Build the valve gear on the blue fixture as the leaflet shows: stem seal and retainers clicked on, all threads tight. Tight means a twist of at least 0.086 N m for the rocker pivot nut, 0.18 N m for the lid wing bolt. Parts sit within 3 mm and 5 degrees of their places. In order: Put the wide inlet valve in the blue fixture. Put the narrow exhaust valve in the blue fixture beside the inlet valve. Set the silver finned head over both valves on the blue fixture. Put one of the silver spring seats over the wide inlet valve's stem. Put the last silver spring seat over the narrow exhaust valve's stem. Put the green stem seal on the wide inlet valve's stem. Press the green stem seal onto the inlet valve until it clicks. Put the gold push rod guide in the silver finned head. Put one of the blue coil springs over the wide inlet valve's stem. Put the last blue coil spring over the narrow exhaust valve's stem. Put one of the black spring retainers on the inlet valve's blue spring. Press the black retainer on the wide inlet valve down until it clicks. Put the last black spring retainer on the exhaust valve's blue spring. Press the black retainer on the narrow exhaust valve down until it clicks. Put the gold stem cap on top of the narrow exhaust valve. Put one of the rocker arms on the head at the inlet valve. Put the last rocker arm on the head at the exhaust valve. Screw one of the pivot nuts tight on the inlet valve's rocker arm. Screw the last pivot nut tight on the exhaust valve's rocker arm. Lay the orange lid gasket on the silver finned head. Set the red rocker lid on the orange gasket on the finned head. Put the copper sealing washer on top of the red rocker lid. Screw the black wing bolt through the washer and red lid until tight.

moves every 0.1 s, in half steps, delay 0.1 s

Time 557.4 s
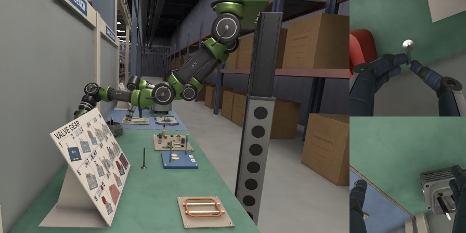C510 R440572625489599500460496408126t500425646i512574647m488574647e526524614 L400580511500600500463500407006t500510644i512492643m488482647e493519517

Lt500495498i500504499
hold
hold
L503488500t500497499
L503478500
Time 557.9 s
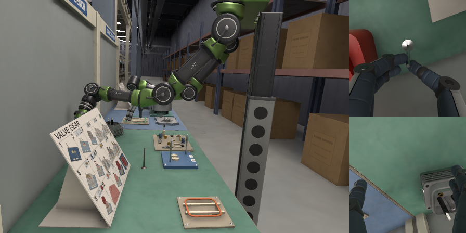C510 R440572625489599500460496408126t500425646i512574647m488574647e526524614 L400580511500600500463500407004t500508644i512492644m488482647e493519517

L503462500
L503456500
L503462500
hold
hold
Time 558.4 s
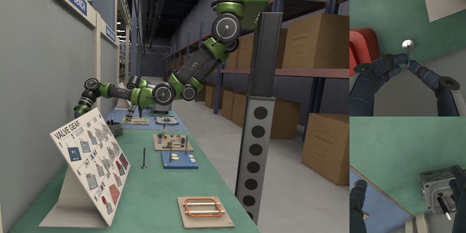C510 R440572625489599500460496408126t500425646i512574647m488574647e526524614 L400574511499600500463500407004t500508644i512492644m488482647e494519517

hold
hold
L531488502500504500500
L562478504500508500500
L607472507500514500500
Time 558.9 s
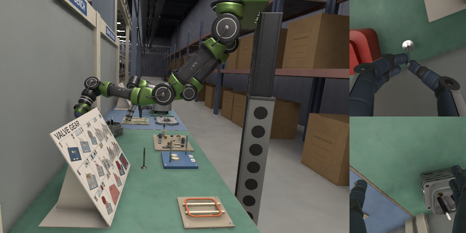C510 R440572625489599500460496408126t500425646i512574647m488574647e526524614 L401573511500600500463500407004t500508644i512492644m488482647e494519517

L638470509499518498500
L660474509499522498500
L668476510499522498500
L671482510499524498500
L672484509500524497500
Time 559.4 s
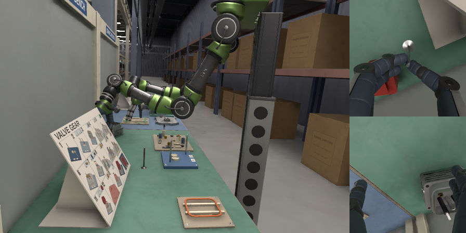C510 R441572625489599500460496408126t500425646i512574647m488574647e526524614 L427567512499600500451499413004t500508644i512492644m488482647e519534515

L672486509500524497500
L672486509500524497500
L672488509500522497500
L672490509500524497500
L671492510500524497500
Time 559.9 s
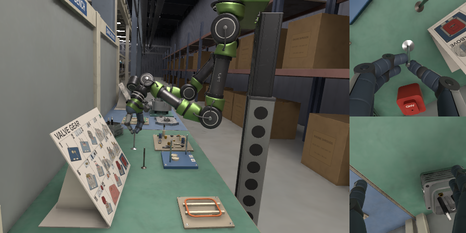C510 R440572626489599500460496408126t500425646i512574647m488574647e526524614 L462564514500600499438499422004t500508644i512492644m488482647e551541510

L671494510500524497500
L668498510500522497500
L661502508500522497500
L636508506500518497500
L603512506500514497500
